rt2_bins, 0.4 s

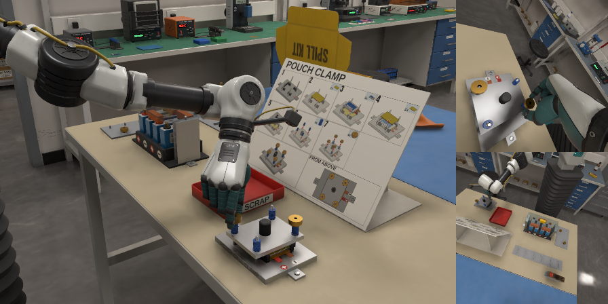R 131 -763 75, 0 0 -100, -99 -15 0, 17, tips 16 25 125, 15 68 126, 7 45 69, -10 41 62, -22 40 56. Base. Camera -525 -1067 514, 83 40 -40, 43 -90 -1

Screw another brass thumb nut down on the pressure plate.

0 128 128 128 128 128 128 240 116 136 128 140 121 128 128 128 128 128 128 128 128 128 128 128 128 128
